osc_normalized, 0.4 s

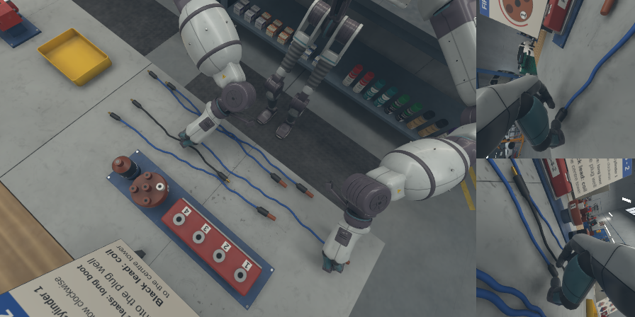R 799 -82 17, 1 -59 -81, 100 3 0, 13, tips 24 34 133, 26 82 135, 8 55 93. L 806 562 23, 0 60 -80, -100 0 0, 16, tips 24 -32 133, 26 -84 135, 9 -54 93. Base. Camera 994 231 719, -31 -16 -94, -64 77 8

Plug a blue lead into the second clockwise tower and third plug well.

[-0.068, -0.003, -0.060, 0.000, 0.000, 0.000, 0.77, 0.000, 0.000, 0.000, 0.000, 0.000, 0.000, 0.000, 0.000, 0.000, 0.001, -0.001, -0.125, 0.000, 0.000, 0.000, 0.73, 0.000, 0.000, 0.000, 0.000, 0.000, 0.000, 0.000, 0.000, 0.000, 0.000, 0.000, 0.000]
